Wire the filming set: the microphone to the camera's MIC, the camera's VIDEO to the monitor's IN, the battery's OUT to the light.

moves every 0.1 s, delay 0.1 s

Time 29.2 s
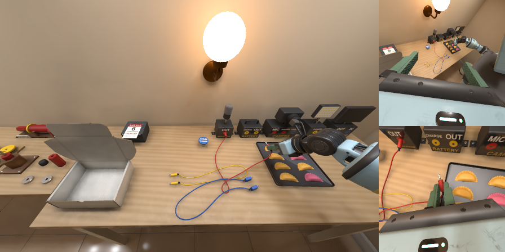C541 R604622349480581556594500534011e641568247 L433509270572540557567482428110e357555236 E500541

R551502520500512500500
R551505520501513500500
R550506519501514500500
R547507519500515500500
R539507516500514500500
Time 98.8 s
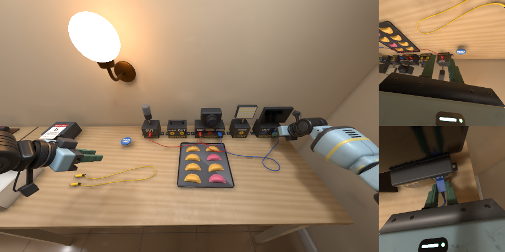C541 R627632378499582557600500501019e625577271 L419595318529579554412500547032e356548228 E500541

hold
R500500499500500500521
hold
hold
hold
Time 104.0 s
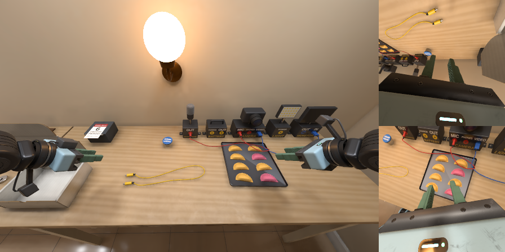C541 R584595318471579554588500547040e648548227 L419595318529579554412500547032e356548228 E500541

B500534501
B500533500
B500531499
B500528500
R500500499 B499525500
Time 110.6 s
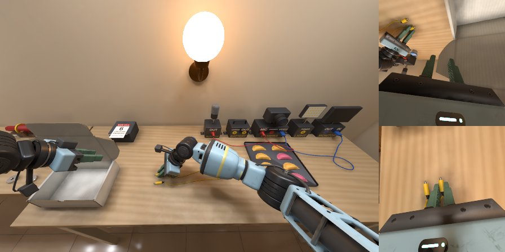C541 R467640323440580492487500599011e568595289 L419595318529579554412500547032e356548228 E500541

R508474504500506500500
R515473507500512500500
R522475509500517500500e527492502
R526477510500519500500
R532481512500519500500
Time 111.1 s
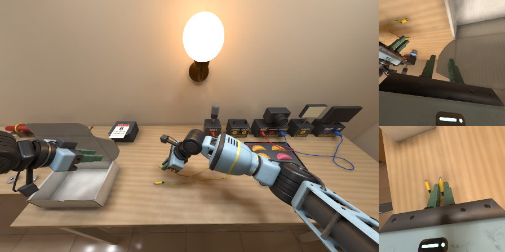C541 R476626326440580507511500599011e579591290 L419595318529579554412500547032e356548228 E500541

R537487514500518500500
R544492516500518500500
R549496517499518500500
R553499517499518500500
R553501517500517500500
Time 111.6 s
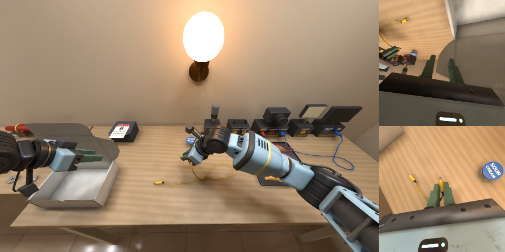C541 R501622335446580527544500590011e598590284 L419595318529579554412500547032e356548228 E500541

R553500517501517500500e534495483
R553501517500517500500e532493483
R554500517500517500500
R554501517500518500500
R553500517500518500500
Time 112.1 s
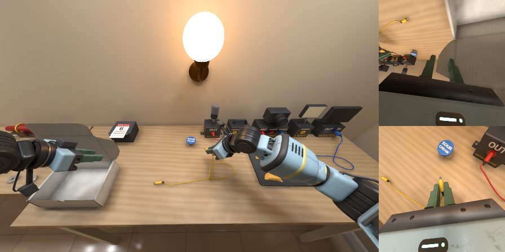C541 R530622344457580543571500570011e615587274 L419595318529579554412500547032e356548228 E500541

R553500516500517500500
R555500516500517500500
R554500516500517500500
R553501516500518499500e516490488
R554501517500518499500
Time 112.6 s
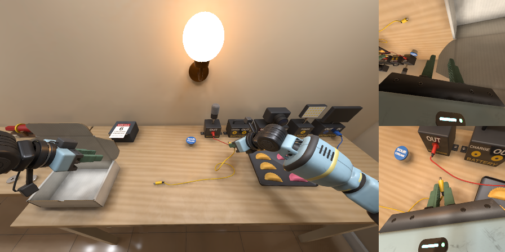C541 R560622353474580554590500543011e625583265 L419595318529579554412500547032e356548228 E500541

R553501517500518500500
R553505517500519500500
R549507517500518500500
R545507517500517500500
R536507514500515500500
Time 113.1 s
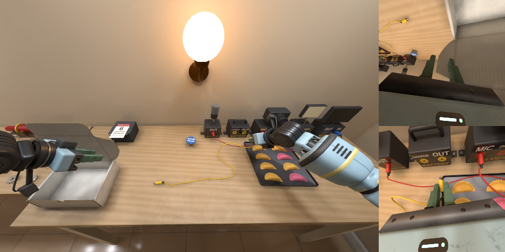C541 R587624362493580560599501511011e629582262 L419595318529579554412500547032e356548228 E500541

R526506511500511499500
R515504507500506499500
R506501503
hold
hold
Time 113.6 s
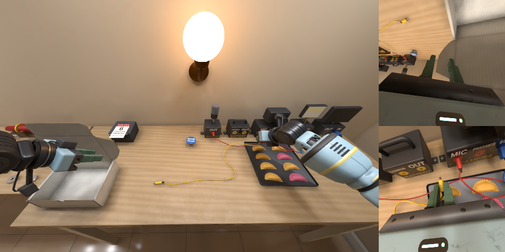C541 R595626366500580560600500500011e628582263 L419595318529579554412500547032e356548228 E500541

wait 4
R492503503
R483506507
R477508511
R475509512
R480508512
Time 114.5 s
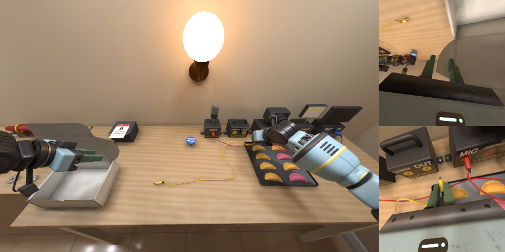C541 R588629369500580560600500500011e622586268 L419595318529579554412500547032e356548228 E500541

R487505511501499500500
R493502510e493498508
R497501508
R499499506
R499501503
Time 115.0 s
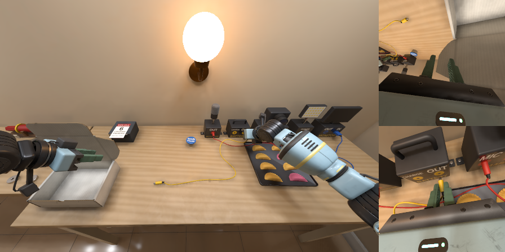C541 R582631375500579561600500501011e617586272 L419595318529579554412500547032e356548228 E500541

hold
hold
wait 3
R501499503
R501499506
R500499508
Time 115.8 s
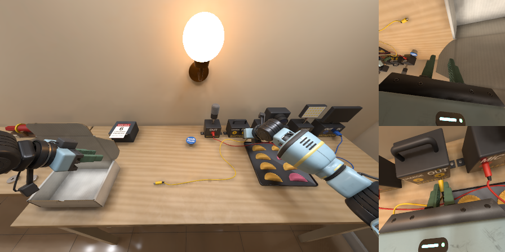C541 R583631376500579561600500501011e616586274 L419595318529579554412500547032e356548228 E500541

R500500509500501500500
R500500507
hold
hold
R501500509
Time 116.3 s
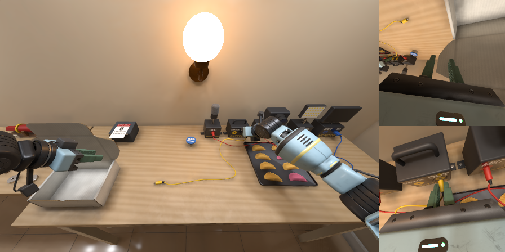C541 R582631378500580560600500501011e615586275 L419595319529579554412500547032e356548229 E500541

R500500513
R500500513
hold
hold
R501500510
R501500512
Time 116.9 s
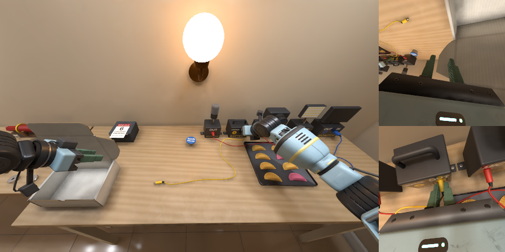C541 R582631379500581559600500501011e614586277 L419595319529579554412500547032e356549229 E500541

hold
hold
hold
R501500505
R501500500
R500500499
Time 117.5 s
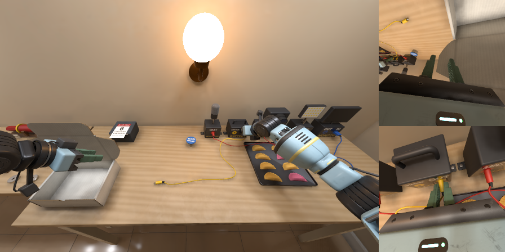C541 R582631379500580560600500501011e615586275 L419595318529579554412500547032e356548228 E500541

R500500499
hold
hold
R500500499500500500521
hold
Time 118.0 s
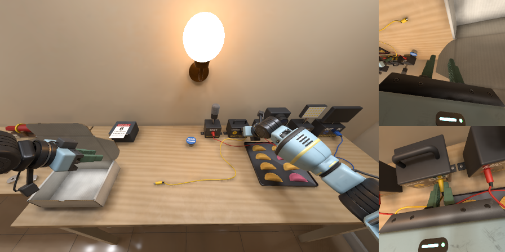C541 R582631378500579561600500501011e615586275 L419595318529579554412500547032e356548228 E500541

hold
hold
R500498499
R500490493
R499480487
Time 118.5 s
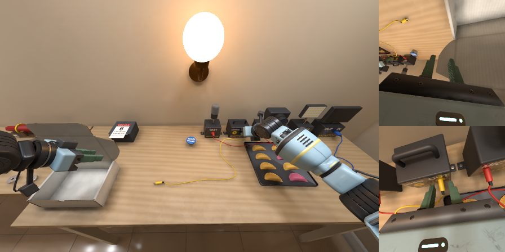C541 R582630378500580561600500501032e616586274 L419595318529579554412500547032e356548228 E500541

R494470481500497500500
R487466477500494500500
R472478477500489500500
R459493478499483500500e503498499
R453500478499480500500e500500501
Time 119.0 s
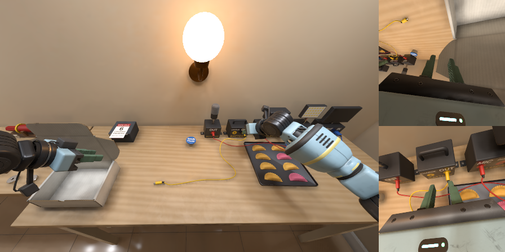C541 R573617367492579560599500513032e622583271 L419595318529579554412500547032e356549228 E500541

R453499479500481500500e497502502
R453500478500481500500e494503504
R454501478500481500500
R454500478500481500500
R454500478499480500500
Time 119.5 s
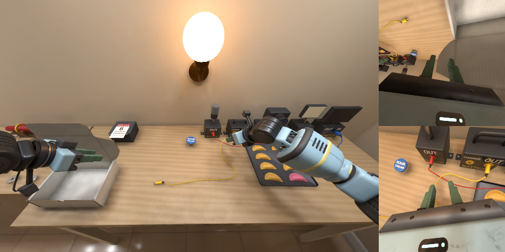C541 R548617354472580553588499548032e618584273 L419595318529579554412500547032e356548228 E500541

R454500478499480500500
R454501477500481500500
R454501477500481500500
R454500477500481500500
R455500477500481500500
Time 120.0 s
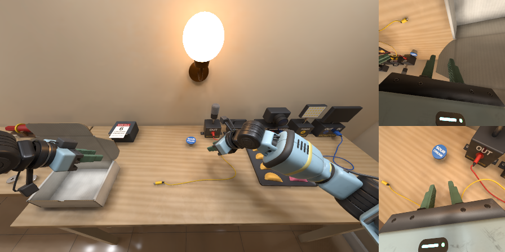C541 R523617342455580539565499576032e610587279 L419595318529579554412500547032e356548228 E500541

R455500477500481500500e479500514
R456500477499481500500
R455500476499481500500
R456502476500481500500
R457504477500481500500
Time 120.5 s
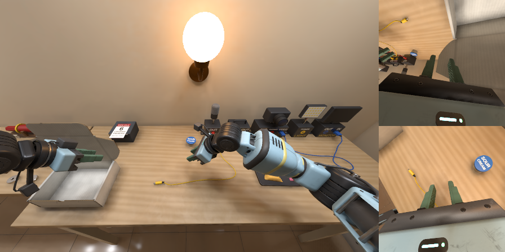C541 R498618329444580520533500594032e596588286 L419595318529579554412500547032e356548228 E500541

R458508477500480500500
R460512478500481500500
R463517479500482500500
R467519481500483500500
R475517486500487500500
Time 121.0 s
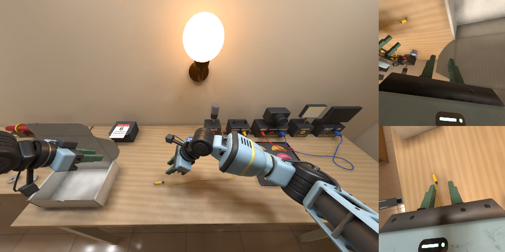C541 R477624317441581499498500600032e579591290 L419595318529579554412500547032e356548228 E500541

R483513491500491500500
R492508495
hold
hold
hold
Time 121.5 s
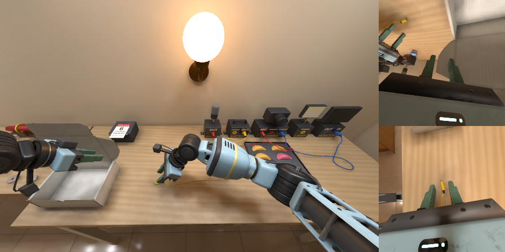C541 R470629314441581493487500599032e574592290 L419595318529579554412500547032e356548228 E500541

hold
R498510499500499500500
R496519498
R496521498
R497518499
R498516499
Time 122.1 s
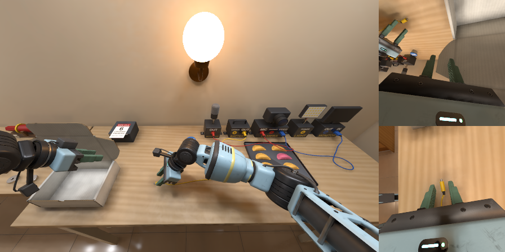C541 R469636313441581492486500599032e572596288 L419595318529579554412500547032e356548228 E500541

R499513499
R500507500
hold
hold
hold
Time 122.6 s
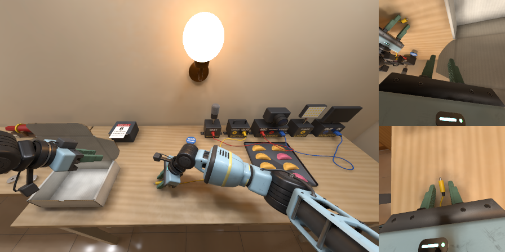C541 R469640313441581492486500599032e572597287 L419595318529579554412500547032e356548228 E500541

hold
R500500500500500500468
hold
hold
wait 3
R500493500
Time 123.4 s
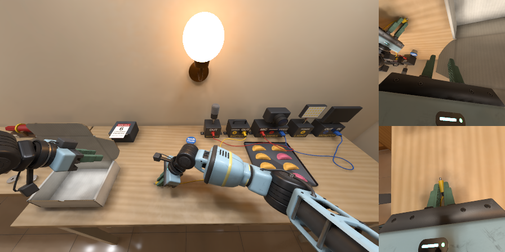C541 R469640313441581492486500599011e572597287 L419595318529579554412500547032e356548228 E500541

R502482500e504491507
R511472503500503500500
R525469506499507500500
R539473510499511501500
R548484511500514500500
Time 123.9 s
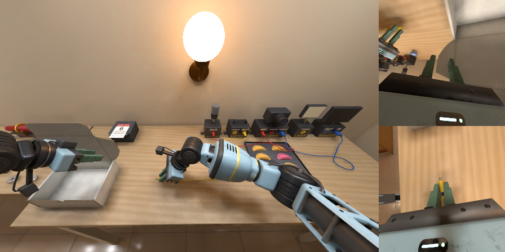C541 R476628314441581496493500600011e583592289 L419595318529579554412500547032e356548228 E500541

R553492512500516500500
R553494513500516500500
R554495513500516500500
R553495512500516500500e542490480
R554494513500516500500
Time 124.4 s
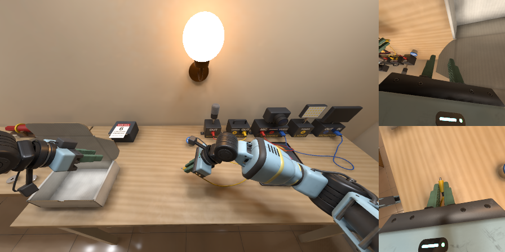C541 R505624321442580514524500597011e608589278 L419595318529579554412500547032e356548228 E500541

R554494513500515500500
R554495512500515500500
R555494513500516500500
R555494513500516500500
R554494512500516500500
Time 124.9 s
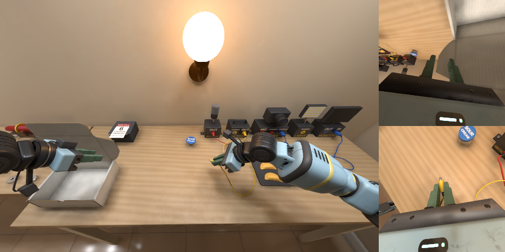C541 R535620328449580531551500586011e627582264 L419595318529579554412500547032e356548228 E500541

R555495512499516499500
R555494512500516500500
R555494512500516500500e521479476
R555494512500516500500e518479478
R555494513500516500500e515481480
